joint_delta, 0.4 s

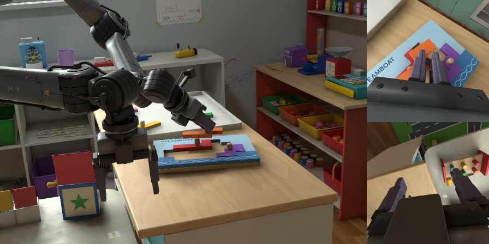R joints 29 -6 -6 63 6 -92 57, 590 -155 96, 1 4 -100, -83 -56 -3, 94. L joints 36 20 -71 67 48 -90 -107, 570 285 91, 32 67 -67, 90 -43 0, 13. Torso joints 537. Base. Camera 1104 -900 522, -43 85 -31, 90 44 -5

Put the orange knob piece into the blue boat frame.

R500500500501500499500500 L547350533293457507561487 B500500500
